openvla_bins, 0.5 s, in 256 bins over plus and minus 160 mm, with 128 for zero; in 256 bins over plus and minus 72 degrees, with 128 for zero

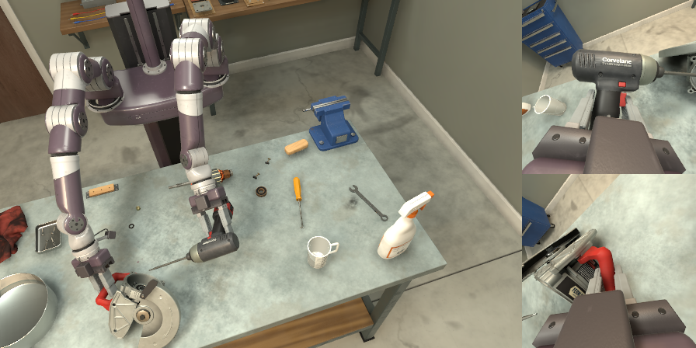R -437 333 1083, 31 91 29, -92 21 32, 22. L -116 166 1062, 32 95 -1, -89 30 34, 51. Base. Camera 2007, -3 -62 -78

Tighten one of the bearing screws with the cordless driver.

128 128 128 128 128 128 0 89 86 124 111 139 99 114 128 128 128
